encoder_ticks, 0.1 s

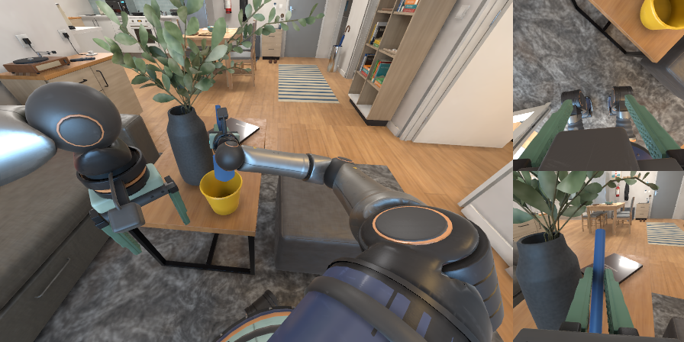R joints 51 46 -54 113 -8 -83 -98, 601 -308 823, 89 -40 -20, -43 -89 -14, 17. L joints 105 9 -83 99 106 -96 91, 347 -24 816, 0 0 -100, 0 -100 0, 80. Torso joints 104. Camera 104 -53 1129, 56 -47 -68, -64 -77 0
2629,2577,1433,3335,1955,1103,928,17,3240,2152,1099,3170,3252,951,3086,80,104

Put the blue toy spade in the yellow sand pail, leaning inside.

2628,2547,1417,3344,1927,1074,930,0,3240,2152,1099,3171,3252,952,3086,80,104
